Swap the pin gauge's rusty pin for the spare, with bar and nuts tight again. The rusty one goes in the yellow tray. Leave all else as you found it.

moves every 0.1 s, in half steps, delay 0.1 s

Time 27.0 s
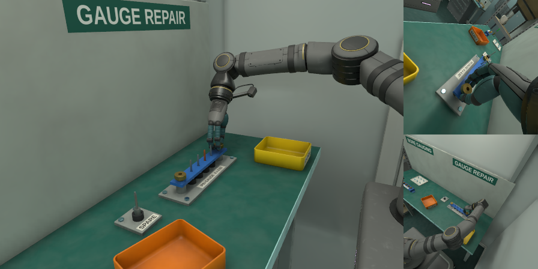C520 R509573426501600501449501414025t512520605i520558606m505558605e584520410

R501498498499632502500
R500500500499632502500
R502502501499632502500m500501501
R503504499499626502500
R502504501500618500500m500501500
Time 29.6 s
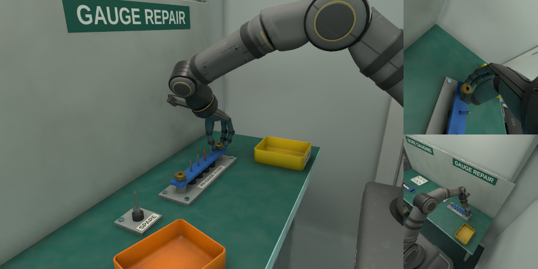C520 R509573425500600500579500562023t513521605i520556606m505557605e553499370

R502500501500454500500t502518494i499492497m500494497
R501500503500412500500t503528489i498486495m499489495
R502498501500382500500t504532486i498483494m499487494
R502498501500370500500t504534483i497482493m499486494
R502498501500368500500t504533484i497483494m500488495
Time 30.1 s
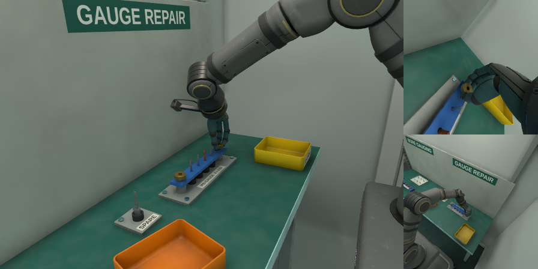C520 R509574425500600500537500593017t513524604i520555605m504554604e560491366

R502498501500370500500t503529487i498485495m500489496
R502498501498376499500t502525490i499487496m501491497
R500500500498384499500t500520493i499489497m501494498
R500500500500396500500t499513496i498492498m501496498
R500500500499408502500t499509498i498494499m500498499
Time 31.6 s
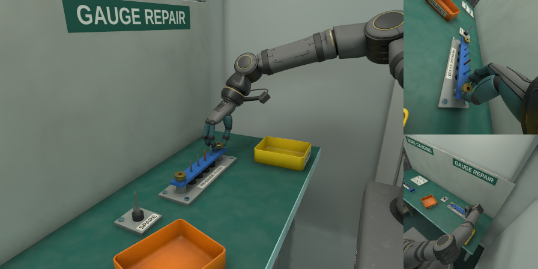C520 R509573426500600501419500442018t513525604i520555605m505555604e599509407

R499498497498366499500t500515495i499491497m500495498
R501498498498372499500t499511497i499494498m501497499
R500498496499408497500t498507498i499495498m501498499
R500498496499450497500t498505499i499496499m501499500
R502498496i499495499m500498499
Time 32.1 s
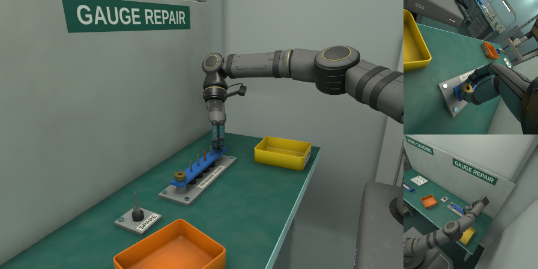C520 R509573426499600499492499400019t513523604i520555605m505556605e574525408

Rt499510498i499494499m500497499
Rt500513496i499493498m500495498
Rt500512497i499495499m500496499
Rt500511497
Rt500506498i500497499m500498499
Rt500501500i500499500m500499500
R500498500503522499500t500499500i500501500m500501500
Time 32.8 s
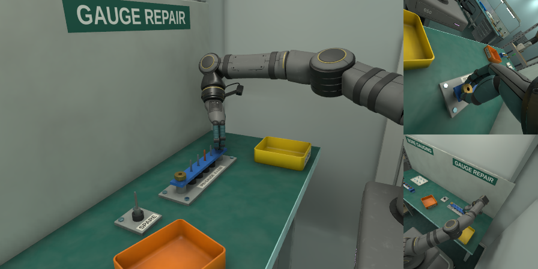C520 R509573426500600499496499400020t512522604i520554605m505555605e571526407

R500498500503564499500t500499500i500502500m500502500
R500498500500602500500t500498500i500503500m500503500
R502498501499624502500t500498500i500503500m500503500e632436515
R503498499499632502500t500497500i500503500m500504500
R503500499499634502500i500503500m500502500
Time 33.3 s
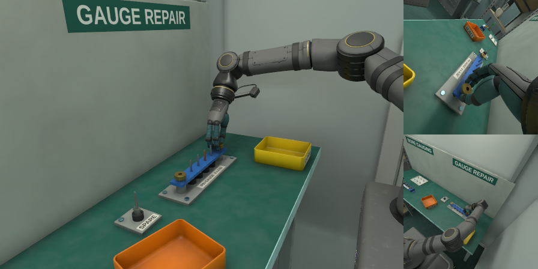C520 R509573426500600501449501414025t512520605i520558606m505558605e586518410

R501500498499634502500t501498500
R500502500499632502500
R500502500499628502500t501500500
R502502501500622500500
R502502501500614500500
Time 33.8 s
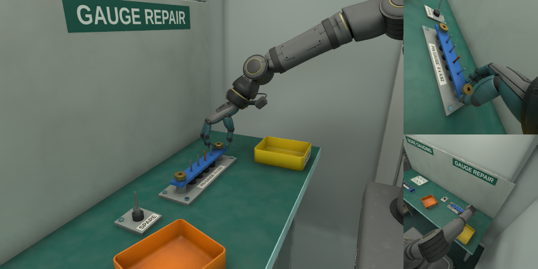C520 R509574425501600500400501505030t513518605i520560606m506560605e599496398

R501496503502604501500e419434374
R499492502501594503500
R497492501501588503500e434476407
R497492501502592501500e438490425
R498494504503600499500
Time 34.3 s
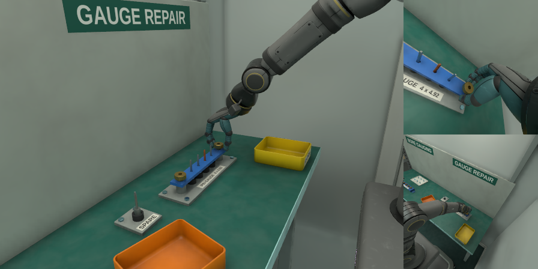C520 R509574425500600498431501572030t513518605i520560606m506560605e583482373

R497494505504612500500
R497498505505622498500
R498498504504628497500
R499500502502632496500
R498502499502632496500
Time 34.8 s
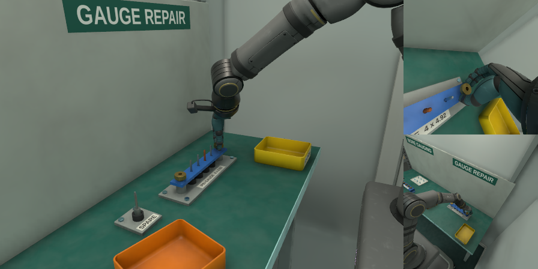C520 R509573426499600499502501600030t513518605i520561606m506560605e569485365

R499502497501632498500
R499502497501606498500
R501500498501564498500
hold
hold
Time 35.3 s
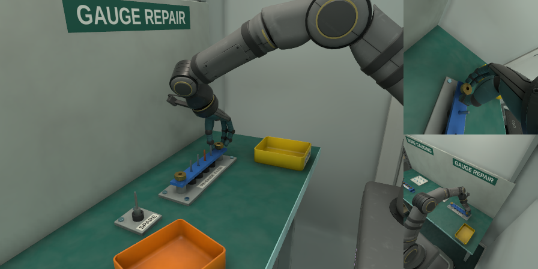C520 R509573425500600500578500562030t513518605i520561606m506560605e554498369

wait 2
Rt500506500i500494500m500495500
R499500502500498500500
Rm500495500
R502500501500490500500t501511497i499494498m500496498
R502500501500454500500t502521493i498490497m499492497
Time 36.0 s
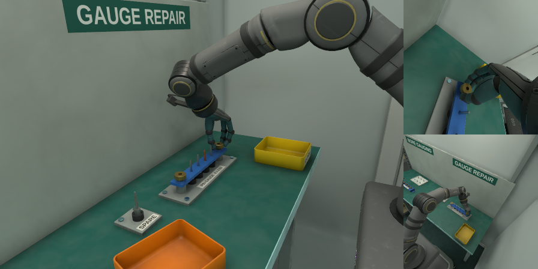C520 R509573425500600500579500562022t513522605i520556606m506556605e553499369

R501500503500412500500t502524491i498488496m499490496
R502498501498382499500t502524491
R502498501498370499500i499488496
R502498501500368500500t502522492i499489496m500493497
R502498501500370500500t501518493i499491497m500494497
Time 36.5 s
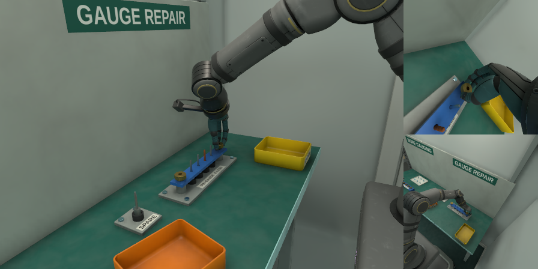C520 R509573425500600500537500593018t513524604i520555605m505554604e564488365

R500498500500378500500t501514495i498493498m501496498
R500500500497386501500t500511497i499495499m501497499
R500500500499398502500i499493498
R500500500499408502500t501515495i499490497m500493498
R500500500502416501500t502516495i498490497
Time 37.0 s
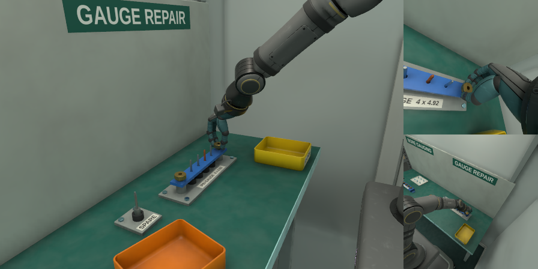C520 R509573425501600499442501581019t512524604i520556605m505556605e578482368

R500500500500416500500
R500502500500406500500t503518494i498489497m499491497e581546612
R498500499497394501500t503520493i498488496m499490496
R498498499496382503500t503521492
R500496500496374503500
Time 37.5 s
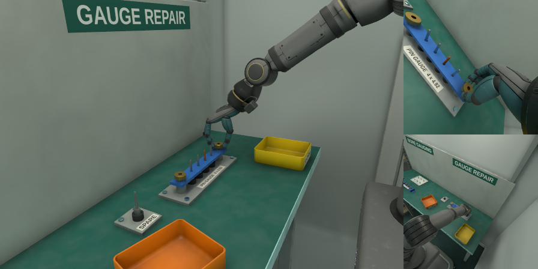C520 R509573425502600501403501526018t512525604i520555605m504555604e594488388

R500496500499370502500
R500498500499368502500
R498498499500368500500t503519493i499490497m501492497
R500500500498366499500t502518494i499491498m501493498
R501500498499366497500t501516495i499492498m501494498
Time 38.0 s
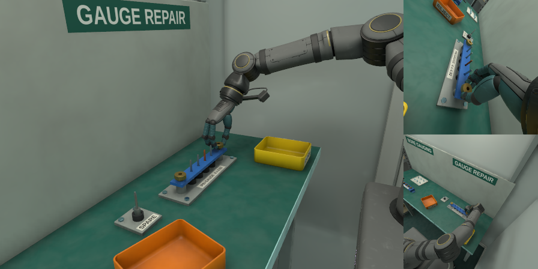C520 R509573426499600501424500435018t513524604i520555605m504555604e595512409

R502500496499370497500t500514496i499492498m500495498
R502500496499404497500t500510497i499494498m500496498
R502500496499446497500t500508498m500497499
Rt500508498i499495499m500498499
Rt500512497i499494499m500496499
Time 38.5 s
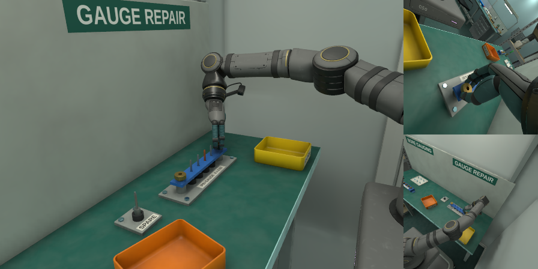C520 R509573426499600500492500400019t513524604i520555605m505555605e572525407

Rt501517495i498492498m500494498
Rt501515496i499493498m500495498
Rt501506498i500497499m500498499
R501500498501504498500t500499500i500501500m500501500
R501500498501538498500t500499500i500502500m500502500
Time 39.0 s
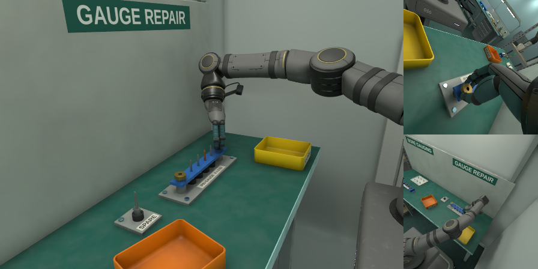C520 R509573426499600500497500400019t512523604i520555605m505555605e571526407

R500498500500580500500t500498500i500503500m500503500
R502498501500614500500t501498500i500503500m500503500e627444525
R503498499499628502500t501497500i500504500m500503500
R501498498499632502500
R501498498499634502500
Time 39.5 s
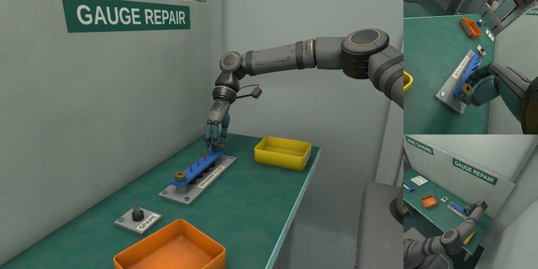C520 R509573426500600501435501424027t513519604i520559605m505559605e589517410

R501500498497634501500m500501501
R503500499499634502500
R502502501500628500500
R502502501500622500500
R499500502502612501500
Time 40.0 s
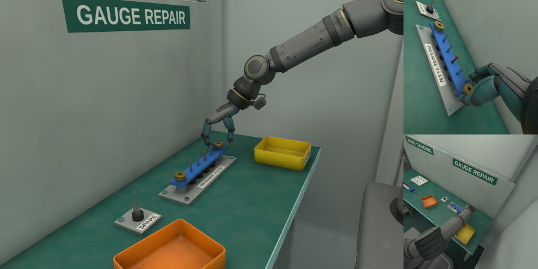C520 R509573425501600500400501504030t513518604i520561605m505560606e599493395

R499494502501600503500e421446380
R497490501503590504500e431468399
R499492502501590503500e439486418
R496494503502596501500
R498494504503606499500
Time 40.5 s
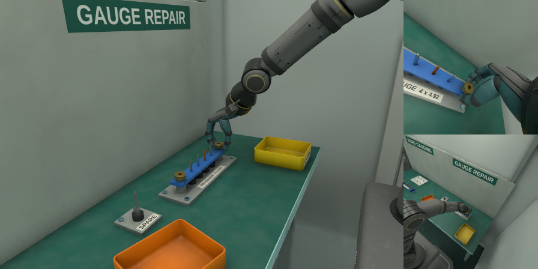C520 R510574425500600498436501577030t513518604i520561605m505560606e582482371

R497496505504616497500
R498498504504626497500
R498500504504630497500
R499500502502632496500
R498502499502632496500
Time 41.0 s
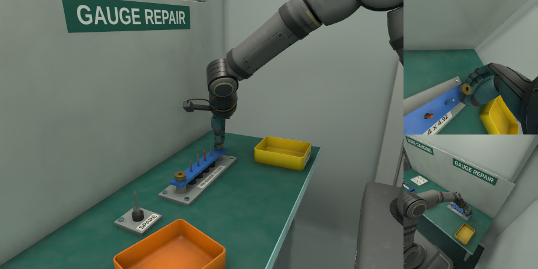C520 R509573426499600499522501598030t513518604i520561605m505560606e568486366

R499502497501624498500
R500502496501586498500
R501500498499544497500
hold
hold
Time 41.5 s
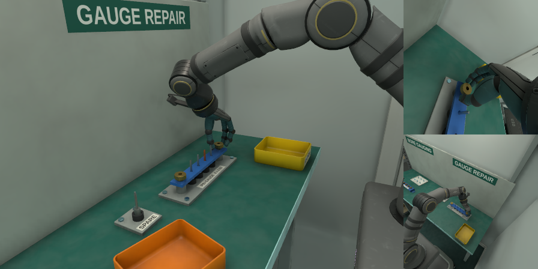C520 R509573425500600500579500562030t513518604i520561605m505560606e554498370

hold
R500500500500498500500t500503500i500497500m500496500
Rt500505500i500495500m500494500
R500500500500496500500t500505500i500495500
R501500503500490500500t500505499i499497499m500497499
R501498503500454500500t502519494i499491497m500491496
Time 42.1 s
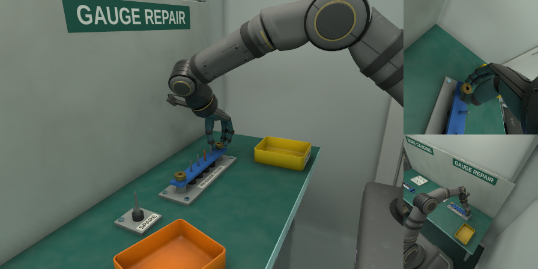C520 R509573425500600500578500562022t513521605i520557605m505556606e554499370

R501498503499412502500t503531487i498485495m499485493
R502498501499382502500t504535483i498483494m499484492
R500498500500372500500t504535483i497483494m499484492
R500498500500370500500t504532485i497484494m500485493
R500498500500370500500t503527489i498487496m500488495
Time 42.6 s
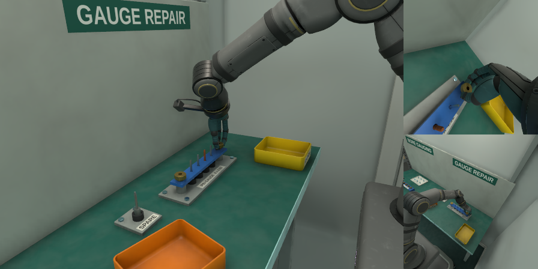C520 R509573425500600500537500593017t513524604i520555605m505553604e564488365

R500498500499378502500t502522492i499489497m500491496
R501500498499388502500t500516495i499492498m499494498
R498500499499398502500t499509498i499495499m500496499
R498500499500408500500t499506499i499496499m500497499
R500500500500416500500t499503499i499496499
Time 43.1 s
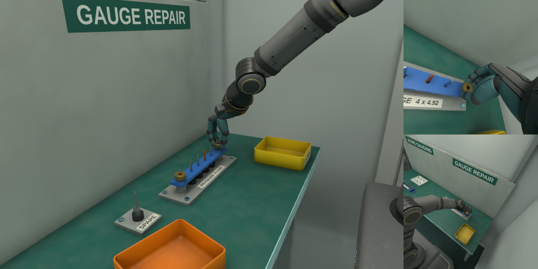C520 R509573425501600499442501581018t514525604i520556605m505555605e579482368

R500502500500418500500t499503499i499497499m500497499
R498502499497408501500t499505499i499495499m500496499e579544611
R498498499497396501500t500510497i499492498m500493498
R498496499496382503500t501518494i499488497m500489496
R500496500496374503500t502524491i498487496m500487495
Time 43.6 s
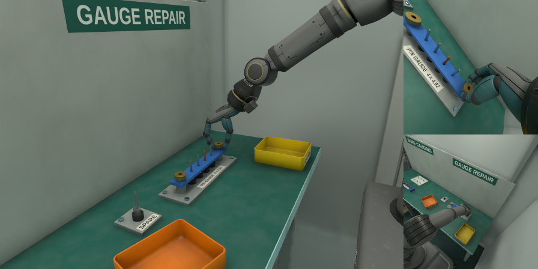C520 R509573425502600501406502534019t513524604i520556605m505556605e594488387

R500496500496370503500t502522491i498489496m500488495
R500496500496368503500t502521493i498490497m500490496
R500498500497368501500t502518494i499492498m500492497
R500498500497368501500t502516495i499493498m500493497
R501498498500368500500t501512496i499494498m501494498
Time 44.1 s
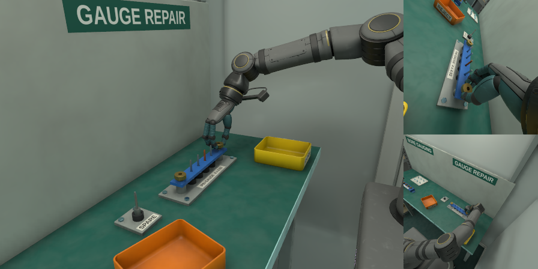C520 R509573426500600500418500443018t512524604i520555605m505554605e595512409

R501498498500372500500t500508498i499496499m501496499
R502498496501404498500t500506499i499496499m501497499
R502498496499448497500t500507498m500495498
Rt500509498
Rm500496499
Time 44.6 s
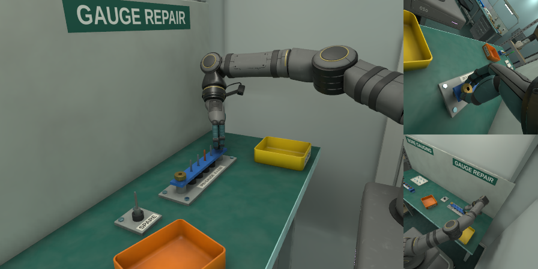C520 R509573425499600500495500400020t512523604i520555605m505555605e572525407

Rt501512497i499496499m500495499
Rt501511498m500496499
Rt500504499i500498499m500498499
R500498500500506500500t500499500i500501500m500501500
R500498500502538501500t500499500
R500498500502580501500t500498500i500502500m500502500
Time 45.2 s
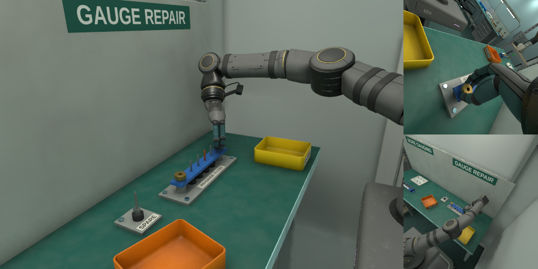C520 R509573425500600499496499400021t512521605i520555605m505555605e571525407

R502498501500614500500t500498500i500503500m500503500e626438523
R502498501498630499500t500496500i500504500m500504500
R500498500498634499500t500497500m500503499
R501498498499634502500t501498500
R501500498499634502500t501500500m500501500
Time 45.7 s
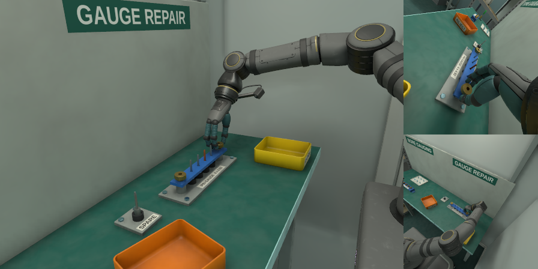C520 R509573426501600500428501431029t512518605i520559605m505559605e593512409

R501502498499634502500
R500502500500626500500
R502504501500618500500
R501500503502610501500
R501496503502600501500e422446381
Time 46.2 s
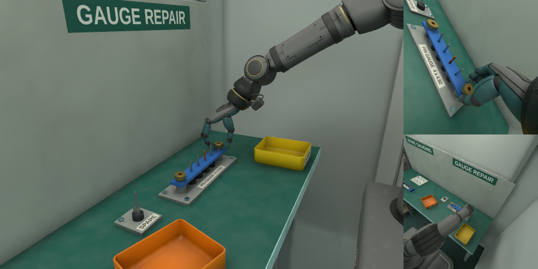C520 R509573425501600500401501513030t512518605i520560605m505560605e595489390

R499490502504590502500
R499492502502588501500e438484416
R497494501502594501500e441496431
R498494504503602499500
R497496505503612499500
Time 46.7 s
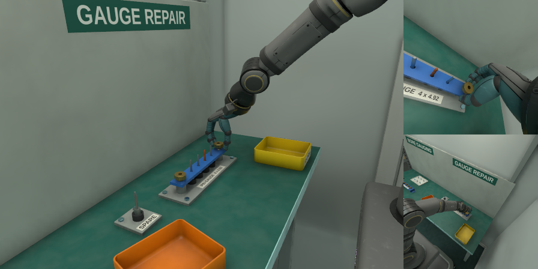C520 R509573425500600498441502580030t512518605i520560605m505560605e579481368

R498498504504622497500
R498500504504630497500
R500500500504632497500
R500500500502632496500
R499502497501628498500
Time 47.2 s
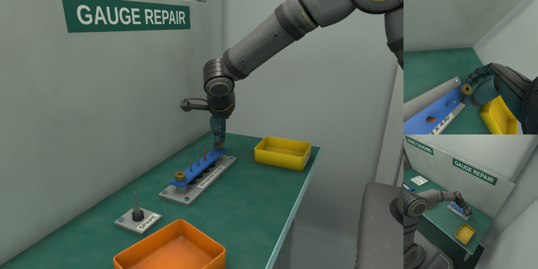C520 R509573426499600500528501596030t512518605i520560605m505560605e564488365

R499502497499594497500
R499502497499552497500
hold
hold
hold
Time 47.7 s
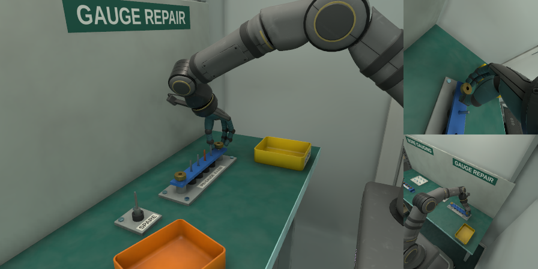C520 R509573425500600500579500562030t512518605i520560605m505560605e553499369

R502498501500498500500t500503500i500499500m500498500
Rt500506500i500495500m500495500
R502498501500496500500m500495500
R499500502500490500500t500501500i500499500m500499500
R499500502500454500500t501513497i499495499m500495498
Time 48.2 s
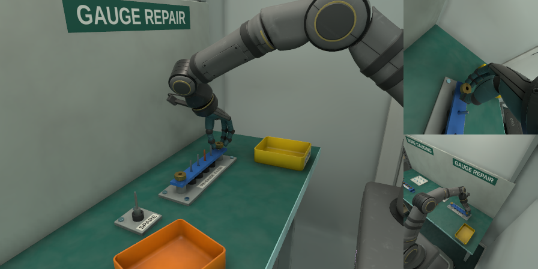C520 R509573425500600500578500562023t513521605i520557605m505557606e553499369

R501500503500412500500t503526490i499489496m500489495e556442484
R502498501500382500500t502522492i499490497m500490496
R502498501500370500500t502522492i499490497m499490496
R502496501499368502500t502524491m499490496
R502496501499370502500t502525490i498490497m499489495
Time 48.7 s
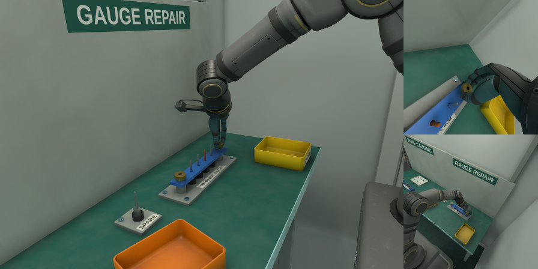C520 R509573425500600500528500596018t513524604i520555605m505555605e564488366

R502498501500378500500t502524490
R500498500500388500500t502522492m500490496
R500498500500398500500t501518494i499491497m501492497
R501498503499408502500t500516494i499491497m501492497
R501498503499416502500t500514495i499492498m501492497
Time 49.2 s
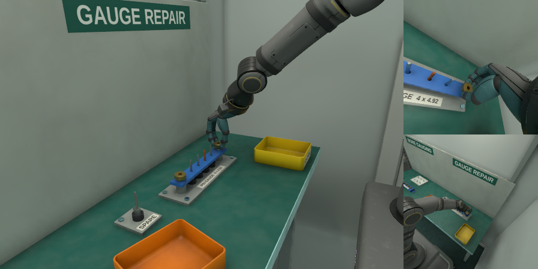C520 R509573425501600499442501581018t513525604i520556605m504555605e579481368

R499500502499416502500t501513496m500492497e567520587
R498500499500406500500t501515495m500491497
R498498499499394502500t502520493i498489497m499489496
R499494502499382502500
R499494502498374504500t504521492i499490497
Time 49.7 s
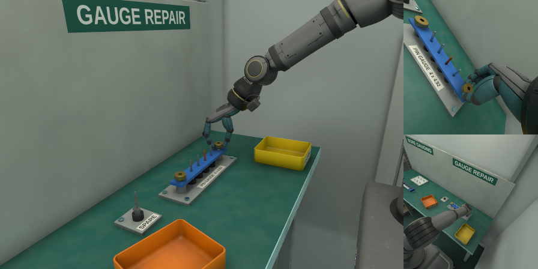C520 R509573425502600500403502526018t511525604i520555605m505556605e593487387

R499496502498370504500i499491497
R499498502499368502500t504520493m501490496
R501502503500368500500
R502502501500368500500t502518493m500491496
R502502501500368500500t501517494i499492498m500492497
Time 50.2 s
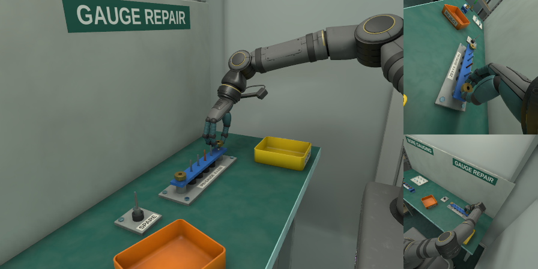C520 R509572425500600500424500435018t513525604i520555605m505555605e594510408

R501500498501372498500
R501498498501406498500
R499494497501448498500
R501492498
R500494500501496498500t502516495
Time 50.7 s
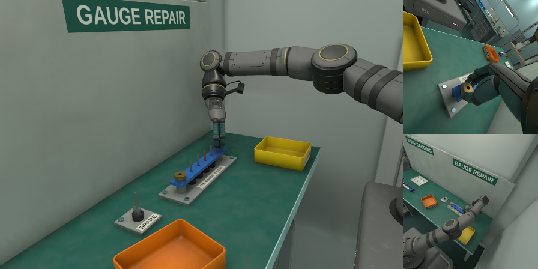C520 R509572426499600500496500400018t512525604i520556605m505556605e572524407

hold
hold
hold
R490492506500516500500
R477490513500534500500
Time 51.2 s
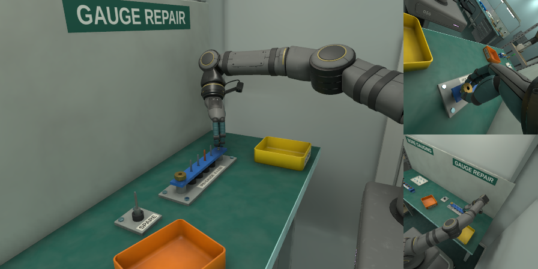C520 R509571425500600500496500400018t512524604i520555605m505556605e570524406

R461498523500562500500
R448512530500584500500t503517494i498492497
R441524535500598500500e529500518
R440532537500598500500
R454544528500576500500t503522492i498489497m499489496
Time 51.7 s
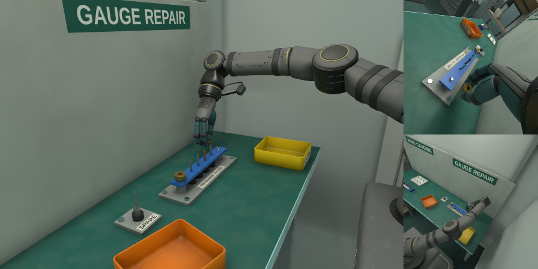C520 R501572430500600500452500412018t513524604i520555605m505555605e573524407

R470554518501550503500t503525490i498487496m499488494
R486550509501524503500t503526489m499487494
R495538504t503526489i498485495m500486494
R499520502t503526490m500487495
Rt502524490i499486495
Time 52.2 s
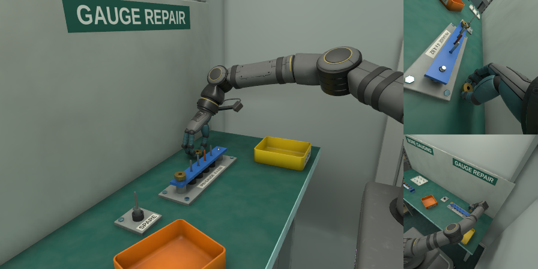C520 R495583435500600500423500436017t513525604i519555605m505555604e576526410

Rt502523492i499488496m500489496
Rt502519494i499491497m501491497
Rt501515496i498493498m501493498
Rt501512496i499494498m500494498
Rt501510497i499495499m500496498
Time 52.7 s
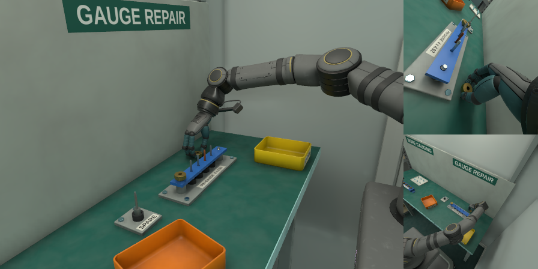C520 R494583435500600500423500436018t512524604i520555605m506555605e576526410

Rt501508498i499496499m500496499
Rt501510497i499495499m500495498
Rt502517495i498492498m500491497
Rt502521493i498490497m499490496
Rt502516495i499492498m500492497
Rt500505499i500497499m500498499
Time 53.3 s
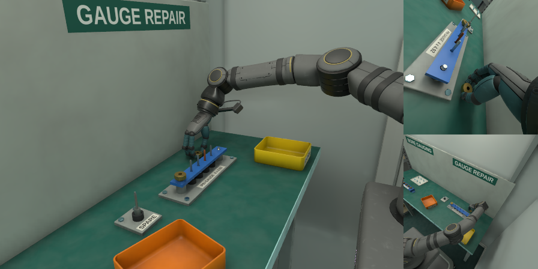C520 R494583435500600500423500436018t513524604i520555605m505555605e576526410

Rt500499500i500501500m500501500
Rt500498500i500502500m500502500
Rt500498500i500502500m500502500
Rt500498500i500503500m500503500
Rt500494500i500506500m500506500
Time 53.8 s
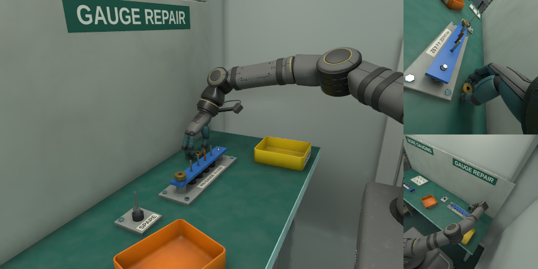C520 R494583435500600500423500436023t512522604i520557605m505557605e576526410

Ri500505500
hold
hold
R500496500
R500474500
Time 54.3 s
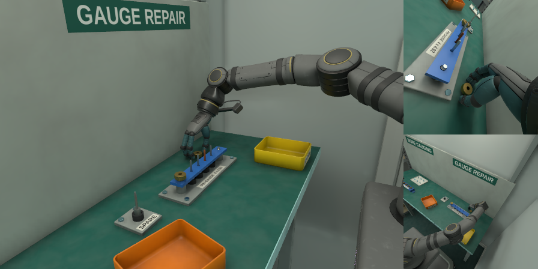C520 R494583435500600500423500436034t512516604i520563605m505563605e576526410

R499446497500504500500
R498420487500524500500
R496408473500546500500
R494426459500574500500
R493452449500592500500
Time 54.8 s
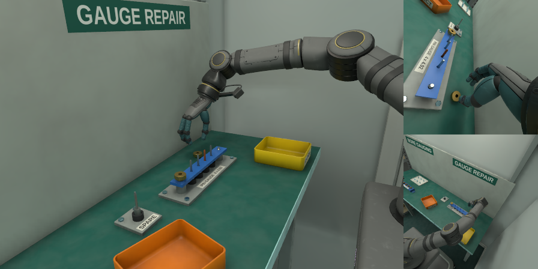C520 R494572433500600500416500445034t512516604i520563605m505563605e580517408

R495474445498602499500
R494484443498604499500
R494488443500606500500
R492486442500606500500
R491482443501608503500
